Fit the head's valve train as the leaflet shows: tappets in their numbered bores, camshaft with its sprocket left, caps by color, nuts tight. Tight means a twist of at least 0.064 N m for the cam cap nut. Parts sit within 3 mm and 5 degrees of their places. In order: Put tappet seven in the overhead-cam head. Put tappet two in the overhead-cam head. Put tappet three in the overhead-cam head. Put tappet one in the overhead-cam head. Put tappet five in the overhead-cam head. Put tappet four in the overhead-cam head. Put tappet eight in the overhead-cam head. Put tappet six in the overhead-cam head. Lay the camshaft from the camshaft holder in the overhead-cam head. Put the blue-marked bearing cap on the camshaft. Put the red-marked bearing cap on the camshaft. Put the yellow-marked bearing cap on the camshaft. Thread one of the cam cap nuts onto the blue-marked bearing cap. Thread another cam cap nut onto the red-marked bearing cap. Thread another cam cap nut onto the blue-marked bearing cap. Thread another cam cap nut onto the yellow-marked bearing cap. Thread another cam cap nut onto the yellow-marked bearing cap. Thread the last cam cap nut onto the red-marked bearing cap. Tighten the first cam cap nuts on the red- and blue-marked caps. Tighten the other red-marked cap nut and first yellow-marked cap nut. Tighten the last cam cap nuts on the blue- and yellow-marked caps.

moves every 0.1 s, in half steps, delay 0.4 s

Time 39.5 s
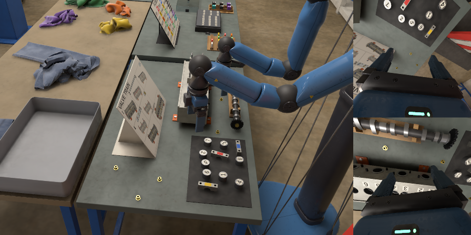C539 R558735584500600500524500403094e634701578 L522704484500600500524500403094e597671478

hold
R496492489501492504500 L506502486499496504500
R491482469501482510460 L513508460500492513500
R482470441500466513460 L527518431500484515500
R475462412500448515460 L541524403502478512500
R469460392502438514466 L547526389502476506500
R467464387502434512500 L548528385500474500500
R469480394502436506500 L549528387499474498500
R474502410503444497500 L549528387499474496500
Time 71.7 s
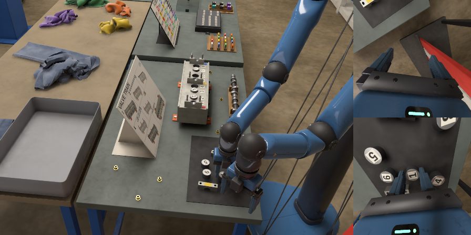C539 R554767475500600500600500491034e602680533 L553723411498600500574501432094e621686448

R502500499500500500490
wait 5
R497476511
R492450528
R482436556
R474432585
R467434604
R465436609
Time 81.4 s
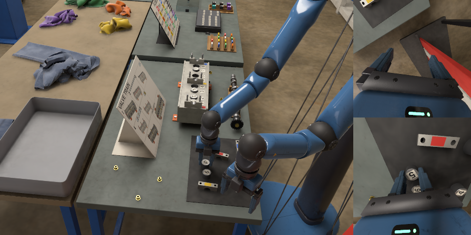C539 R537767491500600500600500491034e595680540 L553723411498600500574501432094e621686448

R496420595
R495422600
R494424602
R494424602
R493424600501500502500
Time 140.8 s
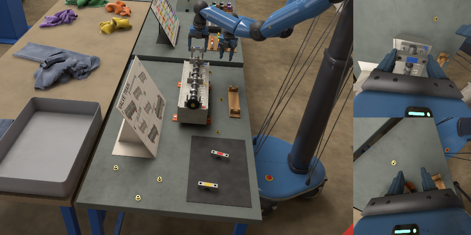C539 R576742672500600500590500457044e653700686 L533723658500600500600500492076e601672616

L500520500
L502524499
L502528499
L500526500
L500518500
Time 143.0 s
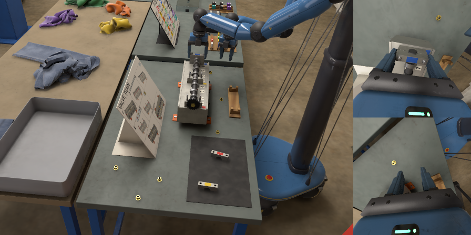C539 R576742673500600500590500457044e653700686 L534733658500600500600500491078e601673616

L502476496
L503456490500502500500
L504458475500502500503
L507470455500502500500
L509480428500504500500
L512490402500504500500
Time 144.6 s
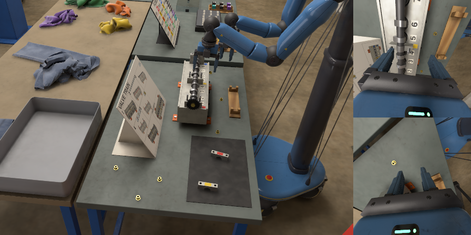C539 R576742673500600500590500457044e653700686 L540722604494600501598506482091e616691590

L516498374494506502500
L515500379494506499500
L512508396496504495500
L513518413497504490500
L514540415501504484500
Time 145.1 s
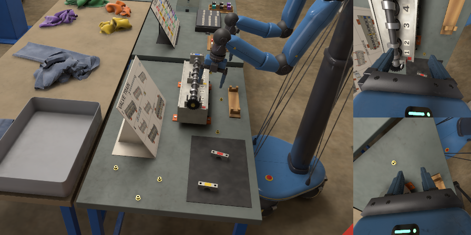C539 R576742672500600500590500457044e653700686 L544721570488599499596512476091e624695579

L515560409502504483500
L513570403502504489500
L513576400500504497500
L512576399500504500500
L514576402498506501500
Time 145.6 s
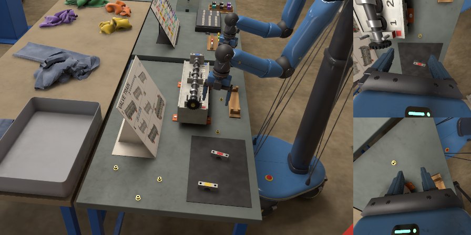C539 R576742673500600500590500457044e653700686 L548727543497600499596503472091e622693570

L512572409
L510570420498504501500
L505558444
L502544469
L500524487
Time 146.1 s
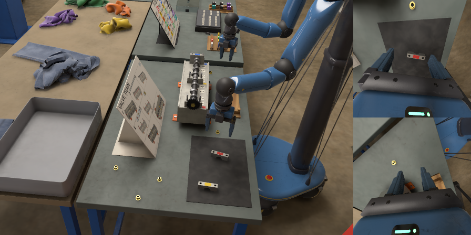C539 R576742672500600500590500457044e653700686 L552748516500600501594500467091e620690559

hold
hold
hold
hold
hold
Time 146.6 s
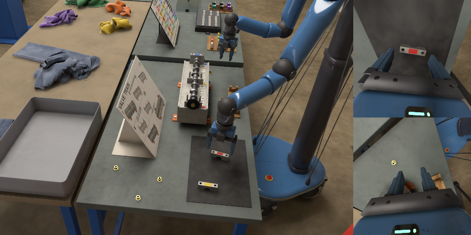C539 R576742672500600500590500457044e653700686 L553760505500600500594500466091e617686551

hold
L498502501
hold
hold
hold
L504510499
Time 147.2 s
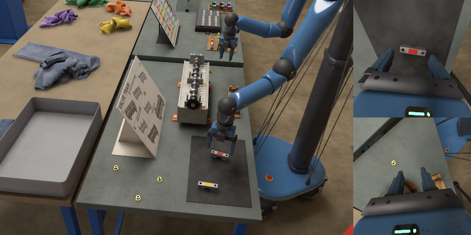C539 R576742672500600500590500457044e653700686 L553760505500600500594500466091e617686552

L507522502
L506530501
L503532500
L500528500
L500524500
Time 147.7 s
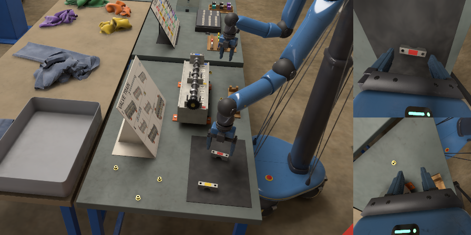C539 R576742673500600500590500457044e653700686 L554762505500600500594500466091e617686552

L500512500
hold
hold
L501500502500498500477
hold
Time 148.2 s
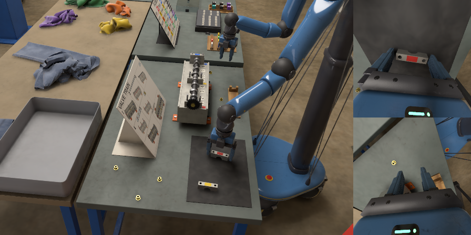C539 R576742672500600500590500457044e653700686 L554770505500600500594500466091e615685550

L500500500
hold
hold
hold
hold
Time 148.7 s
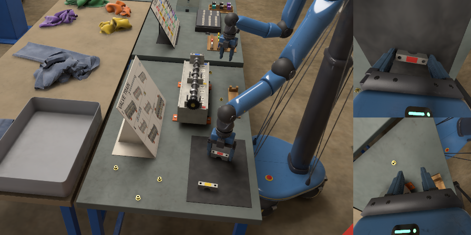C539 R576742673500600500590500457044e653700686 L554770506500600500594500467080e615685550

L500500500500500500490
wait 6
L496476508
L489452518500498500500
L479434538500494500500
L469422558500492500500
L461416571499492498500
L457418577502490499500
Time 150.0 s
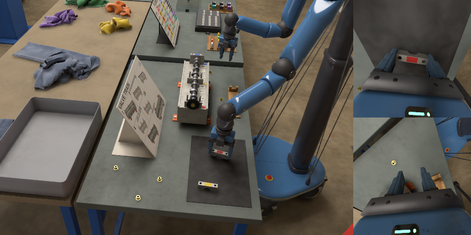C539 R576742672500600500590500457044e653700686 L553766507500600500594500467076e616686551

L457420577502488499500
L456418575502488499500
L456420575502490499500
L457422577500490500500
L461430571500490500500
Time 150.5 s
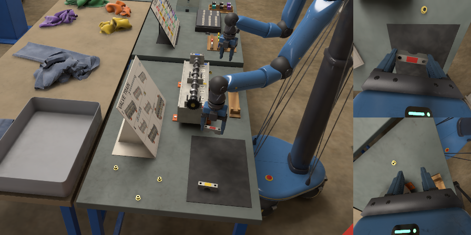C539 R576742673500600500590500457044e653700686 L545747522500600499596500474076e616688559

L465446566502492499500
L463466565503492500500
L463484565500490500500
L469498553500492500500
L479506538500496500500
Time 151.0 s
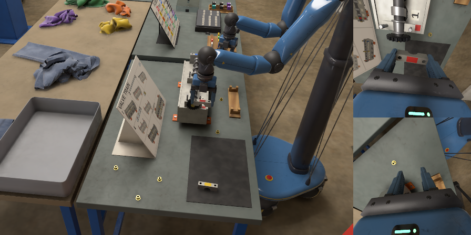C539 R576742673500600500590500457044e653700686 L533725544500600499599500485076e608685566

L490506520501498502500
hold
hold
hold
hold
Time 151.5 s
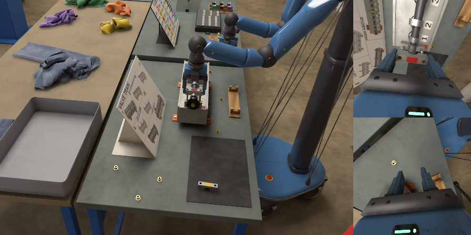C539 R576742673500600500590500457044e653700686 L524723558501600500600499491076e601682571

hold
L501502502500498500500
L502506503
L504508502
L503510500
L500514500
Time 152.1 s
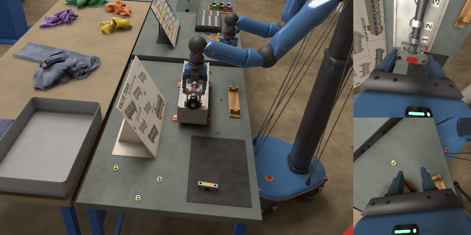C539 R576742672500600500590500457044e653700686 L525723558500600500600500491076e601682571

L500520500
L500524500
L500526500
L500524500
L500518500
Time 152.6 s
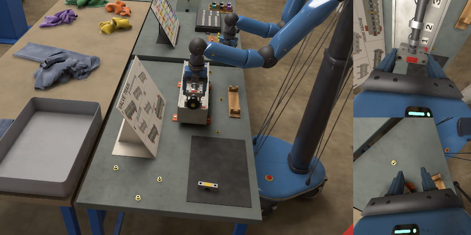C539 R576742672500600500590500457044e653700686 L525726558500600500600500492076e602682572

L500510500
hold
hold
L500502500500500500514
L500502500500500500512
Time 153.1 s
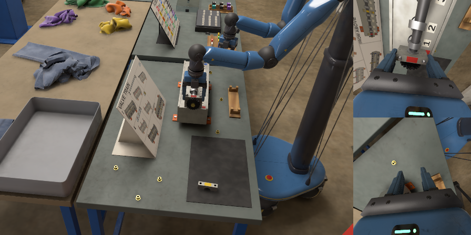C539 R576742672500600500590500457044e653700686 L525732558500600500600500492076e603683572

hold
hold
hold
hold
hold
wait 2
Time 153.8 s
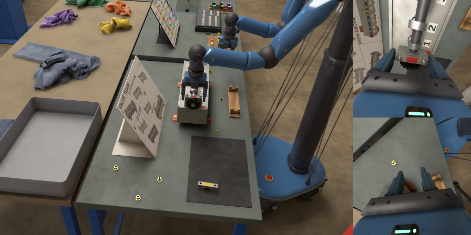C539 R576742673500600500590500457044e653700686 L525733558500600500600500492084e603683572

hold
L503498500
hold
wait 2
R500500507500502500500 L502474499
R499500516500504500500 L502450493500500500503
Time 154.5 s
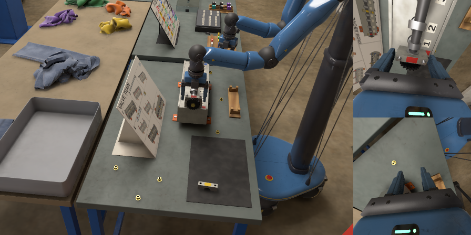C539 R576742673500600500590500457044e653700686 L525733558500600500600500492088e603683572

R499500518500506500500 L512440479500498500500
R500500517500506500500 L523446463499496498500
R500498517500506500500 L531472447499496498500
R500498517500506500500 L537502435500496500500
R500500520500506500500 L543528421502494499500
R499500526500508500500 L550542410500494500500
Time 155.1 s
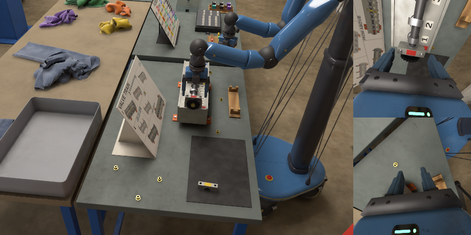C539 R576742675500600500589500455044e653700686 L526726557500600500600500492088e603683571

R498500531500510500500 L552552406500494500500
R499500533500510500500 L552554406500492500500
R499500533501510502500 L554556408499492498500
R499500533501510502500 L554556408497494500500
R498500531502510499500 L554556408498494501500
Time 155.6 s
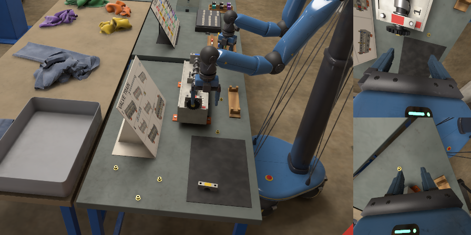C539 R576743681500600500586500449044e653700687 L537726537500600500600500497091e610686564

R497498527502508499500 L552556406500492500500
R498498521500506500500 L552554406500492500500
R500500517500506500500 L552554406498494501500
R499500516500506500500 L550554410497494500500
R499500516500504500500 L547548415497494500500
